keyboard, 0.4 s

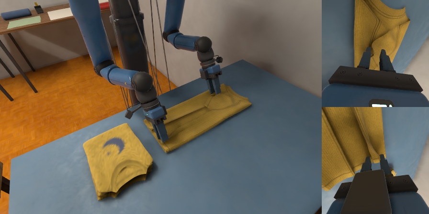R -24 549 391, 28 84 -46, 43 -54 -72, 28. L 235 544 646, 28 84 -47, 43 -54 -72, 28. Base. Camera 1362, -4 70 71, 100 5 0

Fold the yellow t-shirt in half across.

R> a3 r1 w6 i6 j3 L> a4 r1 w7 i6 j3
